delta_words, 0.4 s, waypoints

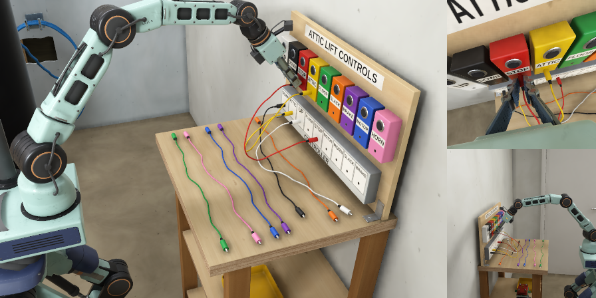R 212 606 1296, 58 79 20, 32 0 -95, 12. Base. Camera 823, 0 55 83, 100 0 0

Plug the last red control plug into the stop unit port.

R left 2 up 1 tipaway 0 open 12 B500500500
